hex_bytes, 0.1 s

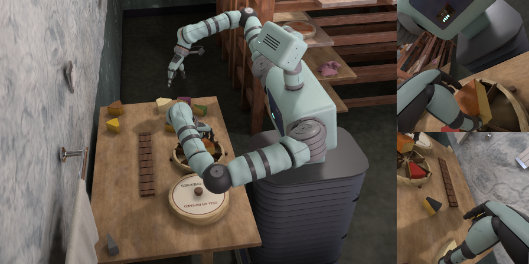R -114 903 1493, 0 100 0, -67 0 -74, 55, tips 13 -7 104, 13 85 105, 5 36 62. L 3 978 1152, 0 100 0, -79 0 -61, 38, tips 12 -5 104, 12 -72 105, 6 -38 52. Base. Camera 1098, -1 62 78, 100 2 0

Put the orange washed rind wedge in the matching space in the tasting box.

7FD7FD80180080080050B8008008008008008008008008007B47367FF8097E99BEB83800800800800800800800800800800800800
